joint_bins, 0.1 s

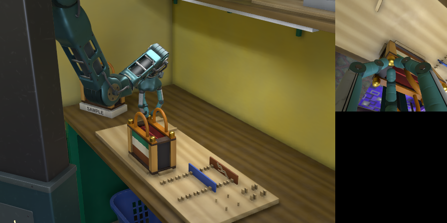R joints 14 18 89 36 -90 118, 506 -42 175, -1 0 -100, -60 -80 1, 13, tips 0 -15 152, 13 7 153, -13 7 153. Torso joints 823. Base. Camera -843 -684 813, 85 36 -39, 38 -92 -1

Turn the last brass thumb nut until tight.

129 136 113 132 109 95 21 128 128 128 128 128 128 128 128 128 128 128 128 128
